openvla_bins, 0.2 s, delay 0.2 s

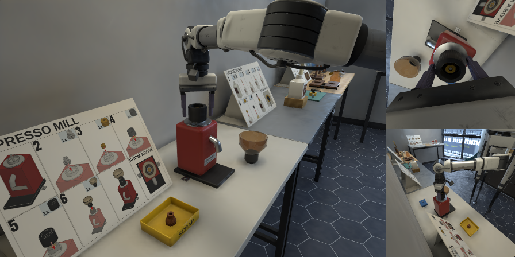R 14 -52 806, 1 93 37, -100 4 -8, 73. Camera 471, -1 -93 -38

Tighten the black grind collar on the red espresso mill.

128 128 128 128 128 128 75
